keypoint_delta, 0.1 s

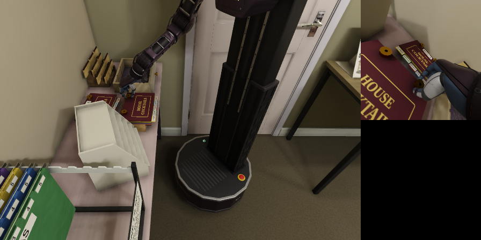R -235 649 814, 1 100 0, -99 1 -12, 9, tips 12 24 104, 14 56 105, 6 36 57, -8 34 51, -18 33 46. Base. Camera 1466, 2 70 71, 100 -3 0

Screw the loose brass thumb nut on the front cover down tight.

R501499501487501490509501513t501508498i500491498m500500499r500500499l500500499 B500500500
